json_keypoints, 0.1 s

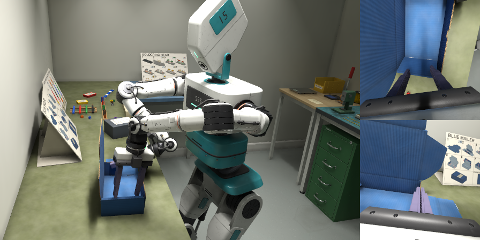R 461 -139 878, 89 -30 -34, -32 -95 1, 2. L 493 113 902, 19 1 -98, -98 9 -18, 68. Base. Camera 819 1015 1564, -47 -80 -36, -87 48 6
{"right": {"points": [353.6, -103.2, 918.2, 464.1, -128.8, 877.7, 457.1, -149.7, 877.9]}, "left": {"points": [470.6, 111.7, 1020.0, 450.0, 117.0, 894.0, 535.9, 109.2, 910.2]}, "base": [0.0, 0.0, 0.000]}

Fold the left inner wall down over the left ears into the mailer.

{"right": {"points": [354.1, -102.8, 913.4, 463.8, -131.1, 872.6, 457.3, -150.0, 873.1]}, "left": {"points": [473.6, 111.4, 1014.8, 453.9, 116.3, 888.8, 539.2, 113.0, 905.4]}, "base": [-0.1, 0.1, 0.000]}
